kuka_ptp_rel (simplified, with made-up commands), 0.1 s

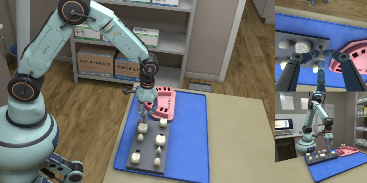R joints 4 19 108 1 44 -56, 444 -33 88, 0 0 -100, 62 78 0, 12, tips 0 -14 146, 13 8 146, -12 7 147. Torso joints 228. Base. Camera 246 -971 905, 13 80 -59, 99 -13 5

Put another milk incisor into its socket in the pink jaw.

PTP_REL {A1 -1.58, A2 -0.94, A3 -0.89, A4 -0.38, A5 1.72, A6 -0.35}
GRIP(0.1)
